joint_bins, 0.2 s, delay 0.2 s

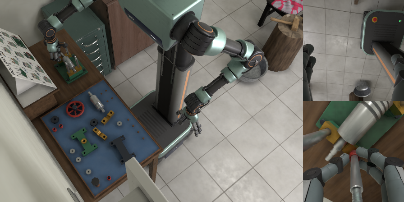R joints -9 37 84 40 -76 -45, 356 -461 888, 0 3 -100, 76 65 2, 9, tips 0 -14 145, 12 12 146, -12 11 146. L joints -57 21 118 13 -60 101, 91 310 874, 0 0 -100, 0 -100 0, 126, tips 0 75 145, 12 -74 147, -12 -74 147. Torso joints 932. Base. Camera 719 670 2446, -32 -33 -89, -74 67 2

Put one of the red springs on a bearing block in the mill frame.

128 128 128 128 128 128 42 128 125 128 128 131 128 128 132 128 128 128 128 128 128 128 255 128 128 128 128 128 128 128 128 128 128 128 128 128
